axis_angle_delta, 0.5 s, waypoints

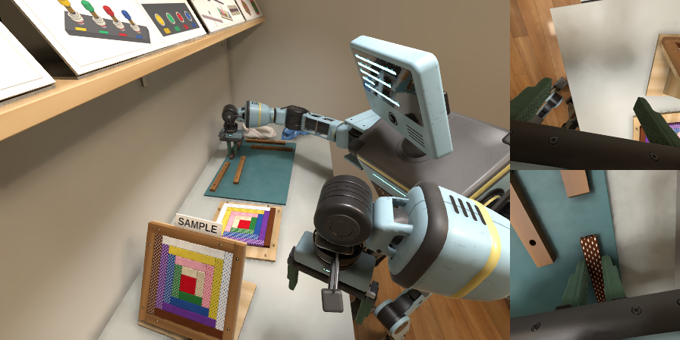R 467 -704 27, 0 0 -100, 83 -56 0, 19. L 580 210 226, 0 -1 -100, 60 -80 0, 110. Base. Camera 779 404 666, -30 -78 -55, -92 38 -3

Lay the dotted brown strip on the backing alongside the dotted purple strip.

right position: 0.1 0.1 2.1; rotation: 0.30 0.93 0.22 0.2; gripper: 1.3
left position: 0.0 0.0 0.0
base: 0.0 0.0 0.0
